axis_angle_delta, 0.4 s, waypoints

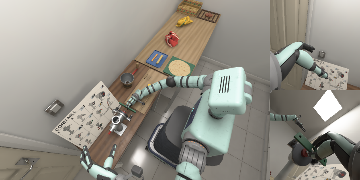R 467 130 169, 0 100 0, 0 0 100, 20, tips 13 21 104, 17 54 105, 4 54 105. L 370 418 515, 61 -61 -50, -77 -60 -22, 81, tips 13 10 103, 18 -89 104, 3 -89 105. Base. Camera 244 391 982, 27 -43 -86, -85 -53 0

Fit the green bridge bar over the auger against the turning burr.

right position: 0.0 0.2 0.2; rotation: -0.29 -0.64 -0.71 1.0; gripper: 0.5; thumb: 0.1 1.2 -0.2; index: 0.0 -0.6 -0.2; middle: 0.0 -0.3 -0.1
left position: 0.0 0.0 0.0
base: 0.0 0.0 0.0
